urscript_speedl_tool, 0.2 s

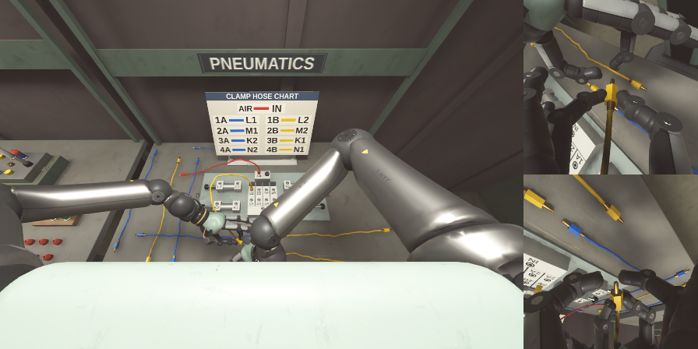R -49 686 121, -31 92 25, -63 0 -78, 15, tips 0 -17 129, 23 100 131, 0 16 131, -23 102 129. L -89 663 145, 69 65 -30, -71 54 -46, 8, tips 0 14 144, 23 -78 145, 0 -11 146, -23 -78 145. Base. Head 0 57. Camera 818, 0 84 54, 100 0 0

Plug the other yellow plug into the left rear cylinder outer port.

speedl(in_tool([0.085, -0.115, -0.051, 0.00, 0.53, -0.01]), a=5) # right
rq_move(223) # right
set_thumb([0.000, 0.000, 0.000]) # right
set_index([0.000, 0.000, 0.000]) # right
set_middle([0.000, 0.000, 0.000]) # right
set_ring([0.000, 0.000, 0.000]) # right
speedl(in_tool([-0.016, 0.028, -0.072, -0.08, -0.03, 0.40]), a=5) # left
rq_move(255) # left
set_thumb([0.000, 0.000, 0.000]) # left
set_index([0.000, 0.000, 0.000]) # left
set_middle([0.000, 0.000, 0.000]) # left
set_ring([0.000, 0.000, 0.000]) # left
set_base([0.000, 0.000, 0.00])
set_head([0.00, 0.00])
